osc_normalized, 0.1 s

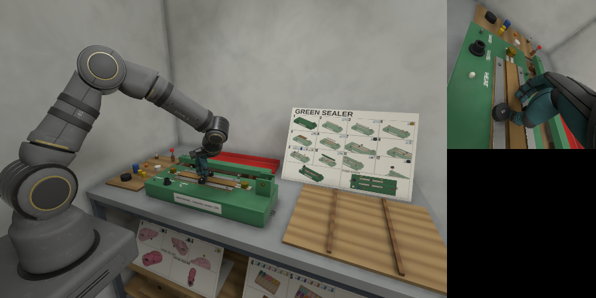R 479 -108 80, 1 1 -100, 60 80 1, 25, tips 12 23 103, 20 60 106, 6 61 106. Base. Camera -125 -499 437, 84 43 -34, 44 -90 -3

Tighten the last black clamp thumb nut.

[-0.041, 0.000, 0.000, 0.000, 0.000, 0.000, 0.29, 0.000, 0.000, 0.000, 0.000, 0.000, 0.000, 0.000, 0.000, 0.000, 0.000, 0.000, 0.000]
